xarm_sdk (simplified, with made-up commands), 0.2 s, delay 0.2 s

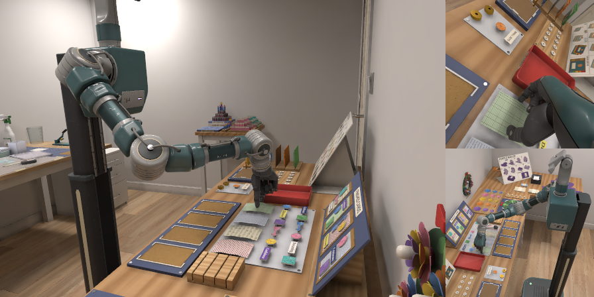R 534 53 22, -1 -17 -99, 5 98 -17, 30, tips 15 16 124, 15 79 125, 6 43 75, -10 40 66, -21 39 60. Base. Camera 740 -919 420, -31 93 -21, 95 31 -4
arm.set_servo_cartesian([534.5, 53.5, 21.8, -170.3, -0.2, 177.1])
arm.set_gripper_position(265)
arm.move_thumb(14.7, 16.1, 124.2)
arm.move_index(15.3, 78.9, 125.4)
arm.move_middle(5.9, 43.1, 74.6)
arm.move_ring(-9.7, 40.4, 66.1)
arm.move_little(-21.2, 39.2, 59.5)
base.move(0.0, 0.0, 0.0)

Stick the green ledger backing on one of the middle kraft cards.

arm.set_servo_cartesian([533.9, 48.9, 28.8, -170.2, -0.2, 177.1])
arm.set_gripper_position(212)
arm.move_thumb(14.7, 21.1, 124.2)
arm.move_index(15.0, 74.5, 125.4)
arm.move_middle(5.9, 43.1, 73.6)
arm.move_ring(-9.7, 40.4, 65.1)
arm.move_little(-20.9, 39.2, 60.1)
base.move(-0.1, 0.0, 0.0)
